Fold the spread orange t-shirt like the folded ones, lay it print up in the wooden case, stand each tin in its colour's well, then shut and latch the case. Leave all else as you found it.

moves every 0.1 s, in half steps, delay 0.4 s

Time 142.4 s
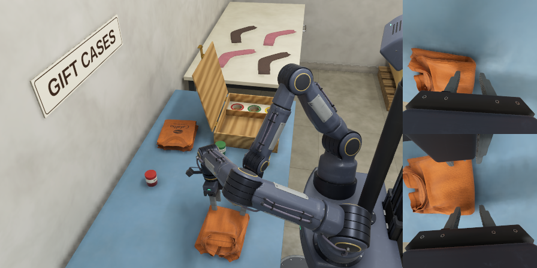C538 R532770474483598488527516595044e574647509 L506770481510598482529514595045e524683423

R502520498 L500520500
R502522498500500502500 L502520500
R502520500 L502518500
R504512500 L502512500
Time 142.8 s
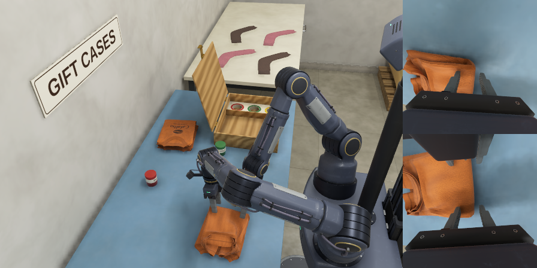C538 R532773474483598488527516595044e572649507 L506773481510598481530515594045e524685424

hold
hold
hold
hold
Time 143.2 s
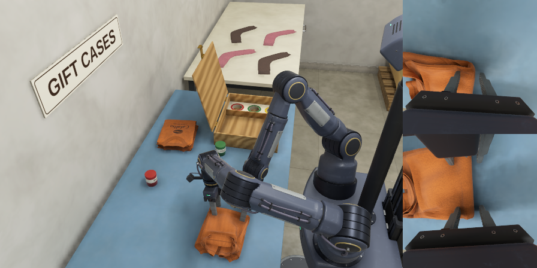C538 R532778473482598488527517595044e570651504 L506777481510598481530515594045e523687425

L502502498
R502502498
hold
R500502498
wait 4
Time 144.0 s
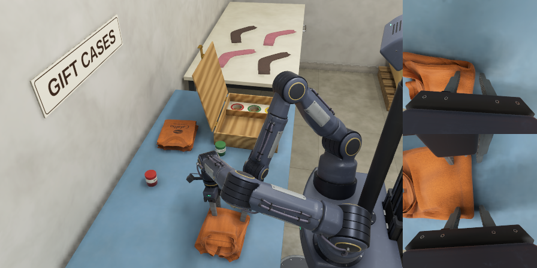C538 R532778473482598488527517595044e570651504 L506777481510598481530515594045e523687425

R502504500 L502504498
hold
R502506498 L502504498
L502504500
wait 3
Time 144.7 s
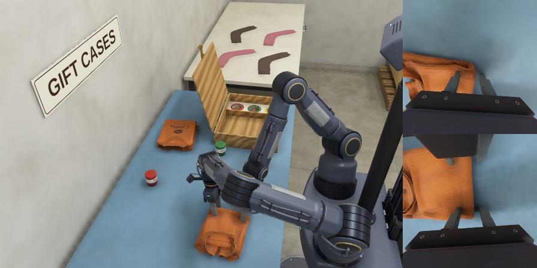C538 R532778473482598488527517595044e569651504 L506778481510598481530515594045e523687425

R500504498500500500496 L502504498500500500495
L502504498502498500500
R500504496500500500492 L500504496500498502491
R500504494 L500502496
R500504494498500500488 L502502496498500500496
R500504496496500500500 L500504494498500500500
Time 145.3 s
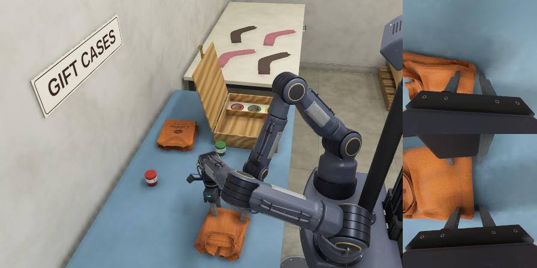C538 R532778473482598488527516595044e569651503 L506778481510598481530515594045e523688425

R500504496496498502494 L500504496496500500494
R500504496496498502500 L500504494496500502500
R500504496496500500496 L502506496496502502496
R500504494496500500500 L500504496496502502500
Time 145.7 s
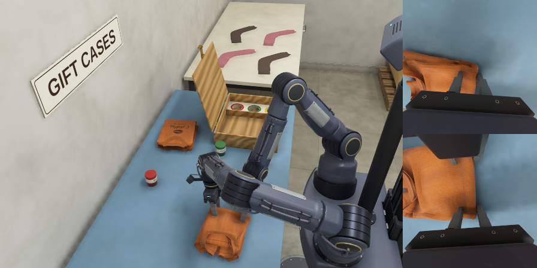C538 R532778472483598487527517595033e569652503 L506778480509598480529517594032e523687425

R500506496496500502496 L500504494496500500496
R502504496494500502500 L500504494494500500500
R502504496494500502495 L500504494492500502494
R500504496492500502500 L500504494492500504500
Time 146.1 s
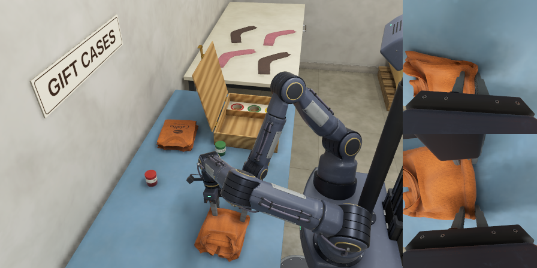C538 R531778471482597483526521594023e568652506 L505778479508597476529520593023e523687426

R502504494492498502492 L500504494492500502492
R502504496492498502492 L500504494490502502492
R502506494492500502495 L500506494490502502495
R500506496490500502495 L500506494492500502500
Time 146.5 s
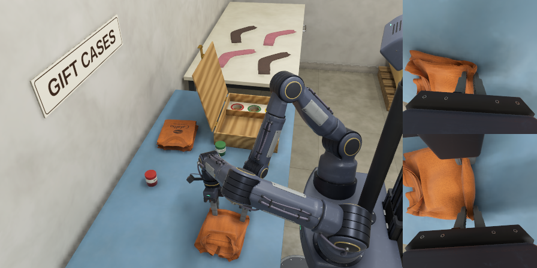C538 R531778470480596478526526593016e568653508 L505778478507596472529525592015e524687428

R500506498490498502500 L502506494492500502500
R502504498492498502500 L502506496490500502500
R502506498494500502500 L502506498492500502500
R502506500 L500504498
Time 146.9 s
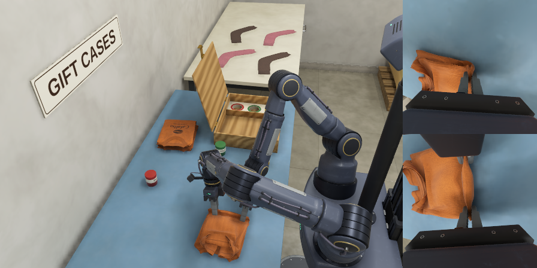C538 R531778469478593472525533591007e567654513 L505777477505594465529532590007e524687432

hold
hold
hold
hold
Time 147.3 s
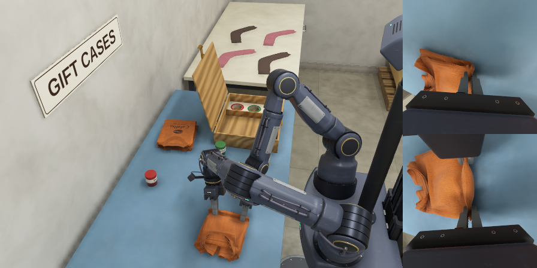C538 R531778469477592467524538589007e566655517 L505777477504592461528537589007e525688434

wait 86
R502498498502502500500 L502500496500500502500
R502490496504506500500 L500492496502498504500
R502482494504504498500 L500482494
R500472494504502498500 L500472494504500502500
R498464494506500500500 L500464494504500500500
R500462492506500500500 L500462492504500498500
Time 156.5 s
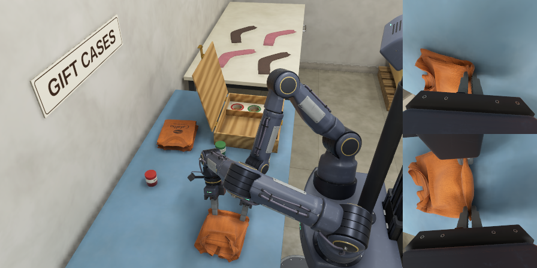C538 R531776469477592469526537589007e568653515 L505776476503592461528537589007e525687434

R500462492506500498500 L498462492506500498500
R500462492506500498500 L498460492506500498500
R500460492506500498500 L500460494506500498500
R500460492506500498500 L500460494506500498500
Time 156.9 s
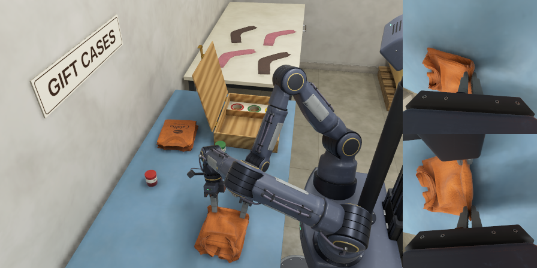C538 R530770467477593472527534590007e571650515 L504770475503593463527534590007e526683431

R498460492506500498500 L498458492508500498500
R498460490508500498500 L498460490508500498500
R500458490508498496500 L500458490508500498500
R500458490510498496500 L500458490508500496500
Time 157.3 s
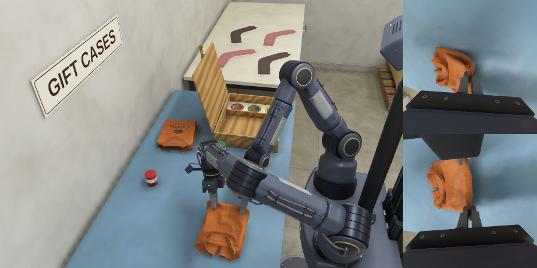C538 R530760466479595477527528592007e578645515 L504760474505595469528529592007e528676425

R498458492510498498500 L498458490510498496500
R498458490510498498500 L498458488512496498500
R498456490512496496500 L498456486512496498500
R500458488512496496500 L498456486512496496500e507488464
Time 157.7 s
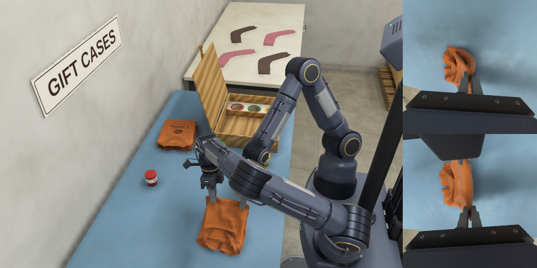C538 R529751464481597483527522594007e583642514 L503751472507596475528522593007e529671418

R500460492512496496500 L498458488510496496500
R500458494512494498500 L498458488510494496500
R500462498510494498500 L500462492510494498500
R500462500510492498500 L500462494510492498500
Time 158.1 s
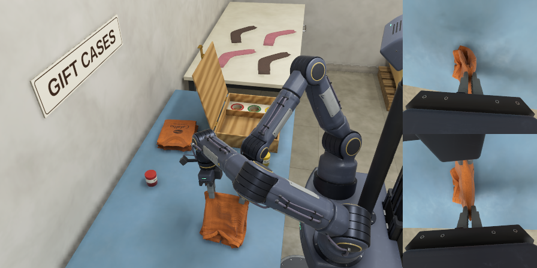C538 R529741462484598490525513596007e586640512 L502741469510598484526513596006e532667411

R502464504508488498500 L500464496508490498500
R502464510506486498500 L500464498506486498500
R502464518506480500500 L500464500506480498500
R502464524506474500500 L498462500506474500500
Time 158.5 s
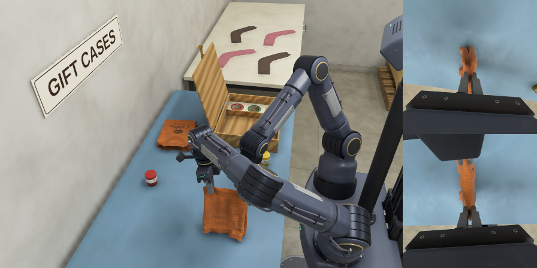C538 R528732461486599498521505598007e587639510 L502732467512599492522506597006e534664405

R502466528506470500500 L500464498504470500500
R501466532506466500500 L500466500504466500500
R499466536506464500500 L502468502506462500500
R497468536504462500500 L504468504504462500500
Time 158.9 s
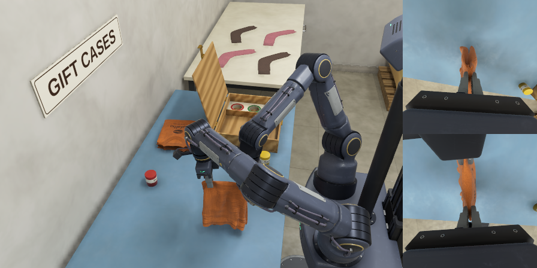C538 R528724465486599500506501600007e590638514 L501724467514599498507501600006e536661403

R495472540504462500500 L506470504504462500500
R495474540504462500500 L506474506504462502500
R495476538504462502500 L506478506504462502500
R493480538504464502500 L508480508504464502500
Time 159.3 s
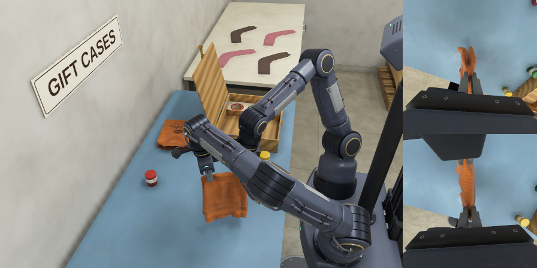C538 R528716472486599500479497598007e594637520 L501716467513599505480498598006e540657401

R493484538504466502500 L508482510504466502500
R493484540504468502500 L510482514504466502500
R493482544504466502500 L512484518504466502500
R491484546504466502500 L512484520502468502500
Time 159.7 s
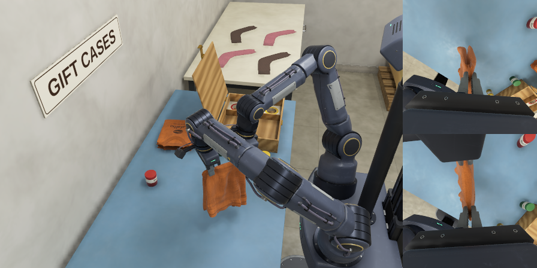C538 R526711481486599499453494588007e597637525 L502711468510599511454494589006e544653400

R489486546502466504500 L512486522502466502500
R489486548502466504500 L514486526502466504500
R491486550502466502500 L516486528502466504500
R489488552502464502500 L517488532502464502500
